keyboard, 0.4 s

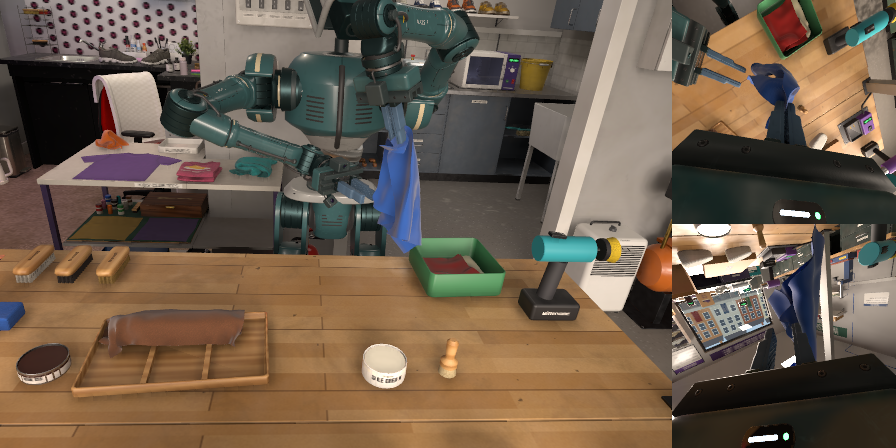R 82 359 911, 62 10 -78, 78 0 62, 23. L 126 209 841, 31 95 11, 77 -18 -62, 3. Base. Camera 604, 2 43 90, 100 -6 0

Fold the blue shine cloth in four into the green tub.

R> d10 f2 s13
